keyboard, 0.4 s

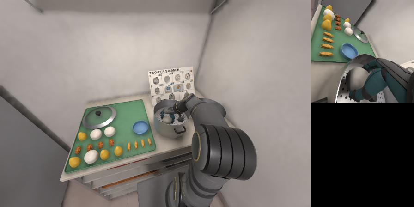R 76 502 431, 0 100 0, -83 0 55, 54, tips 13 5 104, 17 72 105, 3 72 105. Base. Camera 618, 0 65 76, 100 0 0

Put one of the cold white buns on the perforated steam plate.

> a1 f14 s1 x15
